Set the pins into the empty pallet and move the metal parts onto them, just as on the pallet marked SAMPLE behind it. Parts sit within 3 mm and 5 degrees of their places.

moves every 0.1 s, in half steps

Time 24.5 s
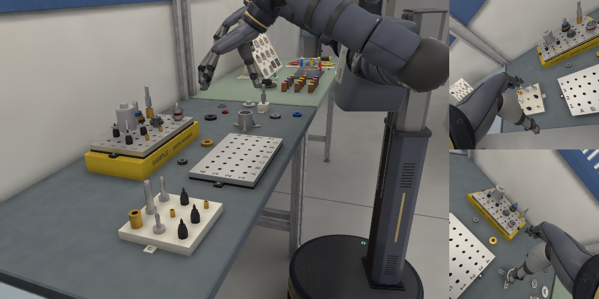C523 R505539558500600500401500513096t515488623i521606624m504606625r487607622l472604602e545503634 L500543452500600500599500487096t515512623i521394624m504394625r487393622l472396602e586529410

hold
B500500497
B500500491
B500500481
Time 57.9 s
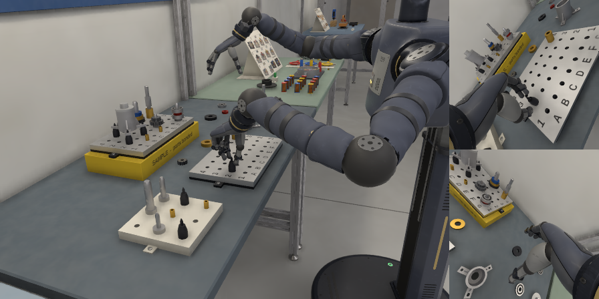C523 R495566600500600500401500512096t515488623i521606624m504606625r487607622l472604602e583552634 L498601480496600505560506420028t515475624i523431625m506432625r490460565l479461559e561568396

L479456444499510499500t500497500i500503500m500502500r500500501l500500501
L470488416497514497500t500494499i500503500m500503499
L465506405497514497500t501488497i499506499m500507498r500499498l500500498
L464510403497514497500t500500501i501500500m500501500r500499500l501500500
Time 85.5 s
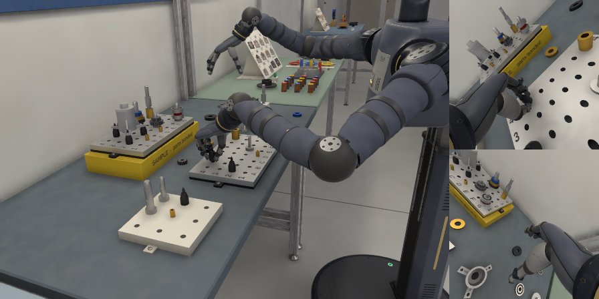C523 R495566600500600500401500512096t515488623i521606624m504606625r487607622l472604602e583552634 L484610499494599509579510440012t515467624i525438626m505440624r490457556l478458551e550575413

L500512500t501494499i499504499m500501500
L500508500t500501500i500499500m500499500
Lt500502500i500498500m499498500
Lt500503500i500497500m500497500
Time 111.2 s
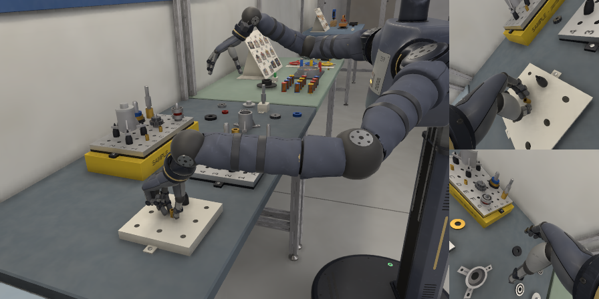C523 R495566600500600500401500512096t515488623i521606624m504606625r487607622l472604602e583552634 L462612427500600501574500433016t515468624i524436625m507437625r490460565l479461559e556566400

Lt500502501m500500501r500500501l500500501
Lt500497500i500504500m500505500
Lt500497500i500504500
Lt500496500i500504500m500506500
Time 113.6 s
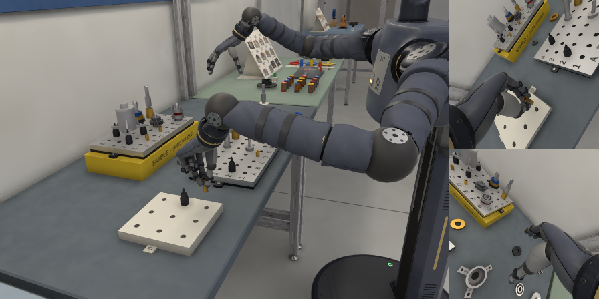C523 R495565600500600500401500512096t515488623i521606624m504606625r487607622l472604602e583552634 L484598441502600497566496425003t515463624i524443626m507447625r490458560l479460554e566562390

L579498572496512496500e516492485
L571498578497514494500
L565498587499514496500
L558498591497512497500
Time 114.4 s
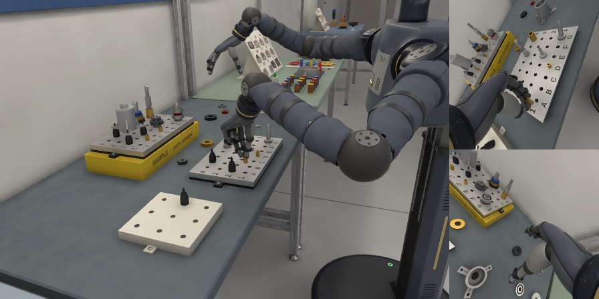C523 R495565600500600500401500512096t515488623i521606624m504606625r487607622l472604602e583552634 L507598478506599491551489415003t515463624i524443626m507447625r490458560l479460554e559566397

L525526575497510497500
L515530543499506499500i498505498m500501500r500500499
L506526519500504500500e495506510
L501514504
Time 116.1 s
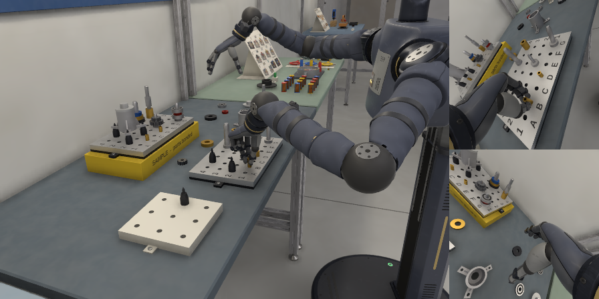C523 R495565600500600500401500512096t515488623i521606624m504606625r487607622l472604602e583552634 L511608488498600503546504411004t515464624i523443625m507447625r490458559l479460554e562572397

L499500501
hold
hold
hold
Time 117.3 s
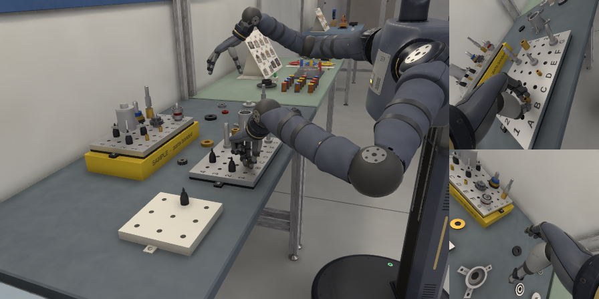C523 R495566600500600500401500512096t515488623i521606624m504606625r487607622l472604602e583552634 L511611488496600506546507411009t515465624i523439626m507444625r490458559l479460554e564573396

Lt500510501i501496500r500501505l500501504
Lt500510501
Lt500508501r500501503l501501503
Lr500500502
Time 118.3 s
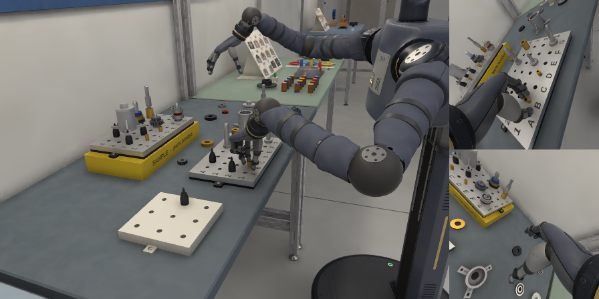C523 R495566600500600500401500512096t515488623i521606624m504606625r487607622l472604602e583552634 L511610488497600506546507411027t515477625i524435626m507435625r490460566l478461560e564573396

L493450493500498500500t500503500i500495500m500494500
L478434476499494499500t500500499
L461438460499492499500
L445458442499494499500
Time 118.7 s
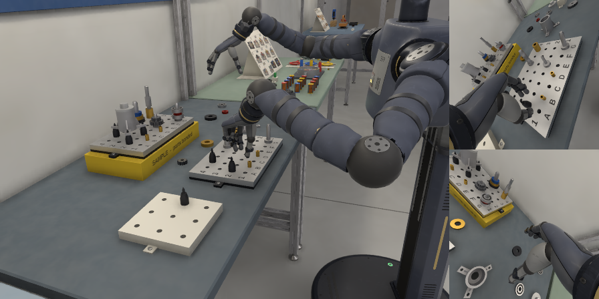C523 R495565600500600500401500512096t515488623i521606624m504606625r487607622l472604602e583552634 L507598483497600505549506413032t515478624i524431626m507430625r490460566l478461560e563568394

L434480430497494497500t500499500
L430494426497492497500
L431500427497492500500
L431500427497492500500
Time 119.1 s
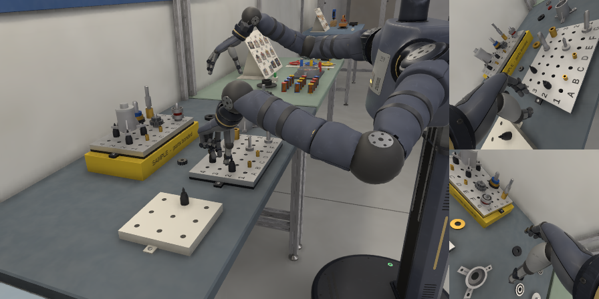C523 R495566600500600500401500512096t515488623i521606624m504606625r487607622l472604602e583552634 L490596465498600503555504416032t515477624i524430626m507429626r490460566l478461560e562565393

L431500427496494498500
L431500427496494498500
L431502427497492500500
L435508432497492500500
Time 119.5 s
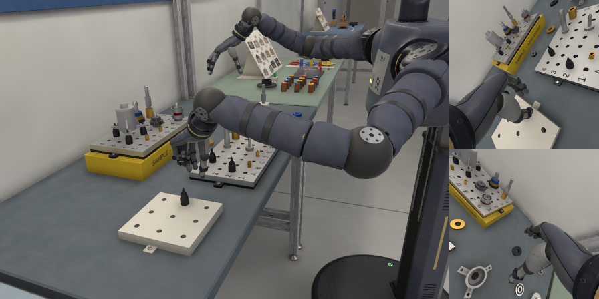C523 R495566600500600500401500512096t515488623i521606624m504606625r487607622l472604602e583552634 L475596448500600501559501419032t515477624i524430626m507429626r490460566l478461560e559564396

L446512444497494500500
L465518464
L483516481499498501500
L495508494
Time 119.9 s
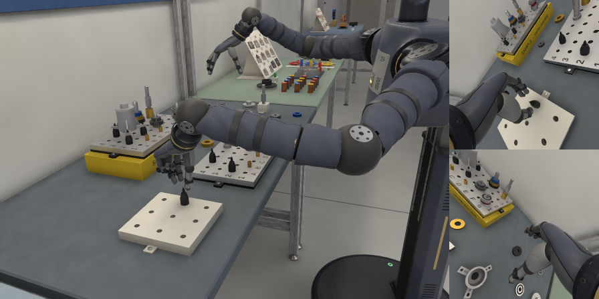C523 R495566600500600500401500512096t515488623i521606624m504606625r487607622l472604602e583552634 L468599441500600500561500421032t515477624i524430626m507429626r490460566l478461560e555564400

hold
hold
hold
L500516500e500498497
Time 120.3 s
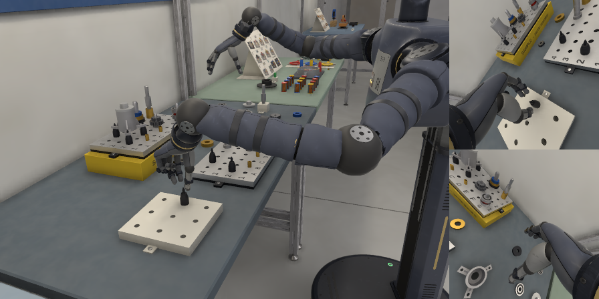C523 R495566600500600500401500512096t515488623i521606624m504606625r487607622l472604602e583552634 L468600441500600500561500421032t515477624i524430626m507429626r490460566l478461560e555564400

L499532501
L500544500
L500550500t500497500i500503500m500504500
L500540500t500493499i499505499m500504499l501500499
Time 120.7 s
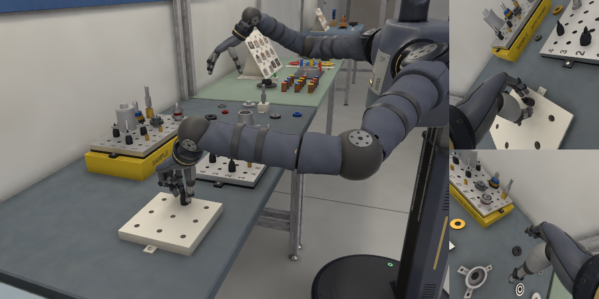C523 R495565600500600500401500512096t515488623i521606624m504606625r487607622l472604602e583552634 L468610441500600500561500421029t515475624i524432626m507431625r490460566l478461560e556567400

L500524500t500497500i500502500m500503500l501500500
L500512500t501493499i499504499m500504499r500500499l500500499
Lt500501500i500499500m500500501r499500500l500500501
Lm500499500
Li501503500m500503500r500500501
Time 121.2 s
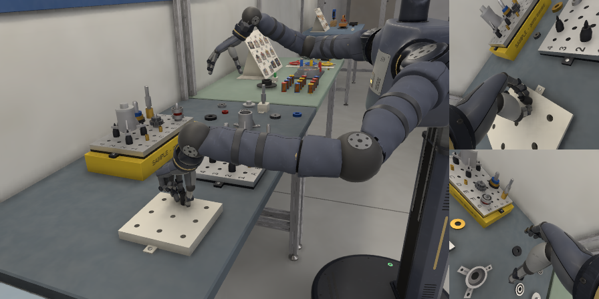C523 R495565600500600500401500512096t515488623i521606624m504606625r487607622l472604602e583552634 L468612441500600500561500421023t515472624i523434625m507434625r490460566l479461560e556568400

Lm500505500
Lt500502500i500504500
Li500504500m500505500l500500499
Li500504500m500505500
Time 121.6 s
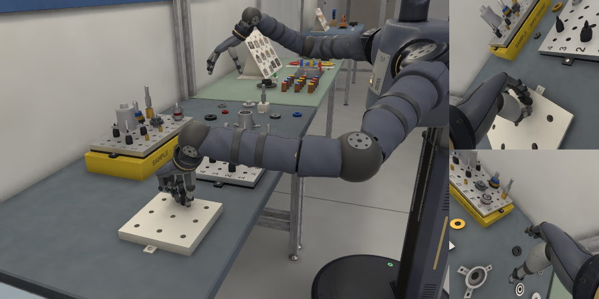C523 R495566600500600500401500512096t515488623i521606624m504606625r487607622l472604602e583552634 L468612441499600500561500421020t515473624i524438625m507439625r490460566l479461560e556568400

Li500505500m500505500
Lt500501501i500501500m500503500
Lt501491499i499504499m499504498r500500499
Lt502482496i498508497m499508496r500500497l501500497
Lt502475492i497512495m499511494
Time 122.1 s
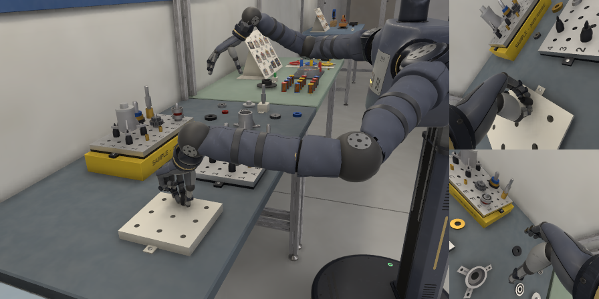C523 R495566600500600500401500512096t515488623i521606624m504606625r487607622l472604602e583552634 L468612441499600500561500421014t515472624i524441625m506443625r490460565l479461559e556568400

Lr500500497
Lt502476492i498515495m499513494r500500497l501500497
Li498515495r500500497
Lr500500497
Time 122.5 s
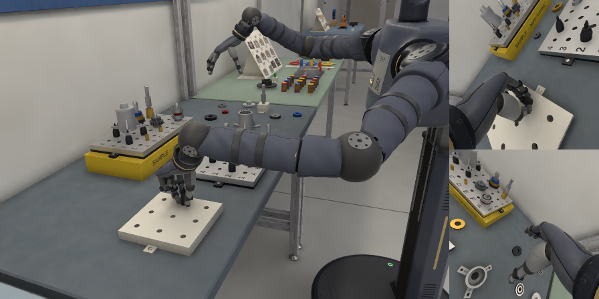C523 R495566600500600500401500512096t515488623i521606624m504606625r487607622l472604602e583552634 L467612441499600500561500421012t515470624i525442626m505445625r490460561l479461555e556568400

Lt502476491m501510495r500500497l500500498
L503498500
L503488500
L503474503r499499498l500499499
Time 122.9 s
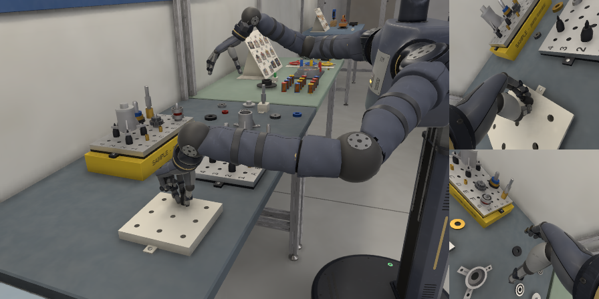C523 R495566600500600500401500512096t515488623i521606624m504606625r487607622l472604602e583552634 L467611441499600500561500421012t515469624i525441626m506445625r491460558l479461553e556568400

L505454509
L507446523t502478492i495516493l500499499
L510452556t501481493i496515494m499509495r500499499l500499499
L516466589t501484495i496514495m499508496
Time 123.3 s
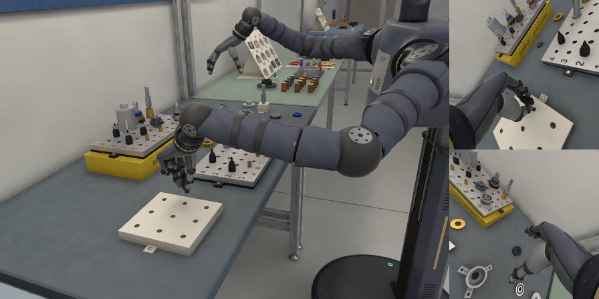C523 R495565600500600500401500512096t515488623i521606624m504606625r487607622l472604602e583552634 L469601447499600500561501421012t515470624i524441626m506445625r490459557l479460552e555565400

L522480604t501481494i497515494m499508496r500499499l500499499
L529488606t502478493i496516494m500509496r500498499e483500520
L539494602t502477491i496516493m500510495
L549496599501500499500
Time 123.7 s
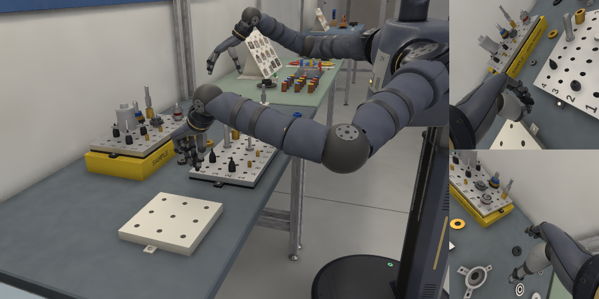C523 R495566600500600500401500512096t515488623i521606624m504606625r487607622l472604602e583552634 L475599470499600500561500421012t515470624i524441626m506445625r490457556l478459551e551566405

L559498592t502477492
L570498585
L578498577
L583500571
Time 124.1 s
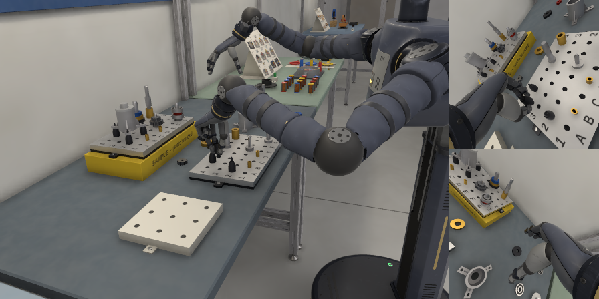C523 R495566600500600500401500512096t515488623i521606624m504606625r487607622l472604602e583552634 L490598490500600500561500421012t515471624i523441626m506446625r490457556l478459551e550568408

L582512563
L572526553
L548530532m499508496
L523530514e503508500
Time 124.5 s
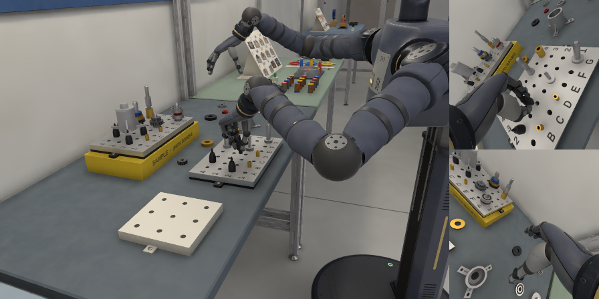C523 R495566600500600500401500512096t515488623i521606624m504606625r487607622l472604602e583552634 L505603501500600500561500421012t515471624i523441626m506446625r490457556l478459551e551573410

L507518505e501502499
hold
hold
hold
L499502499501500501500
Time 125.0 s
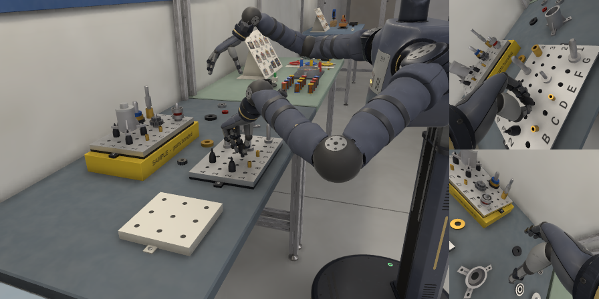C523 R495566600500600500401500512096t515488623i521606624m504606625r487607622l472604602e583552634 L506605502500600501561500421012t514470624i523441626m505446625r490457556l478459551e551573410

L497508497503500506500
L499510499503500506500
L500510500503500503500
L500510500
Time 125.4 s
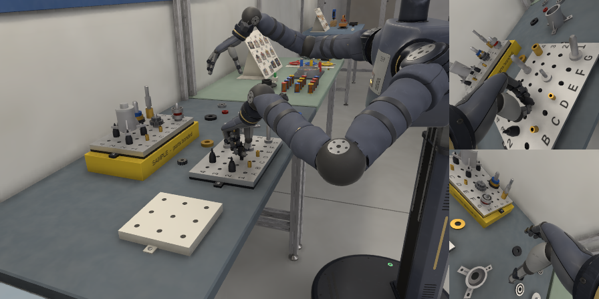C523 R495566600500600500401500512096t515488623i521606624m504606625r487607622l472604602e583552634 L505607501497600502561504421012t514470624i523441626m505446625r490457556l478459551e553574409

L500508500
hold
L500502500
hold
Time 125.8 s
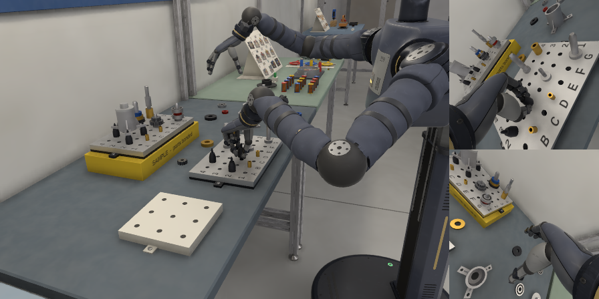C523 R495566600500600500401500512096t515488623i521606624m504606625r487607622l472604602e583552634 L505609502497600503561504421012t514470624i523441626m505446625r490457556l478459551e553575409

hold
L501506499
L501512499t501482494i498513495m500506497
L500512500t500494499i500504499m500502499
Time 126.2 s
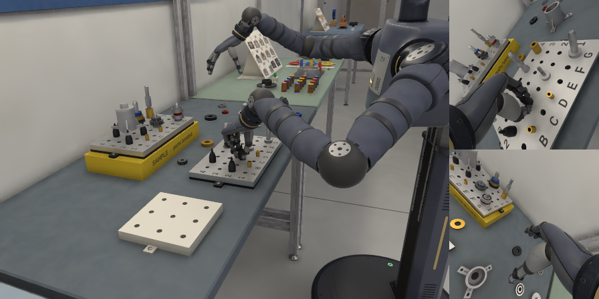C523 R495566600500600500401500512096t515488623i521606624m504606625r487607622l472604602e583552634 L505610501497600503561504421012t514471624i523441626m505446625r490457556l478459551e553576408

L500506500t500501500i500499500m500499500
L500502500t501502500i500498500m500498500
Lt501503500i499497500m500497500
Lt500504500i499496500m500496500
